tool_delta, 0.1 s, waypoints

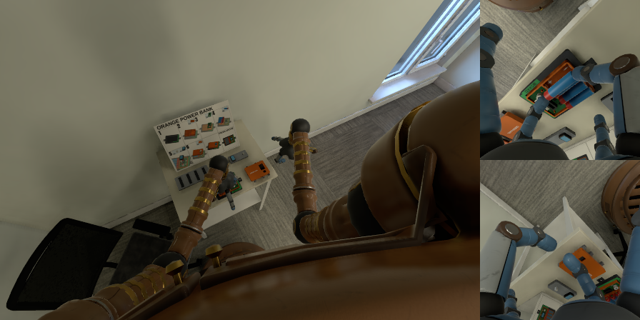R 257 977 544, 0 100 0, -89 0 -45, 22, tips 0 -20 162, 143 0 160, 0 21 162, -146 0 158. L -91 1029 392, -1 100 0, -88 -1 -47, 61, tips 0 39 171, 116 0 177, 0 -41 174, -116 0 177. Base. Camera 1086, 0 87 49, 100 0 0

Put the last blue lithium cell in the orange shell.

R500500500500501500500t500500500i502500498m500499500r500500500 L503497502501500502485t500495498i500500500m500507498r500500500 B499500500
